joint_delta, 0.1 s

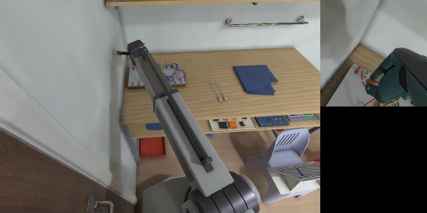R joints -19 94 210 -11 -51 29, 835 266 1006, 12 15 -98, 99 -7 11, 0, tips 15 40 122, 16 63 122, 7 33 75, -8 29 69, -17 31 61. Torso joints 635. Base. Head -5 53. Camera 28 166 1606, 60 -5 -80, -8 -100 0

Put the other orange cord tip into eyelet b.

R504509513487467426500t501508497i501494499m500500501r500500499l501500500 B500500500
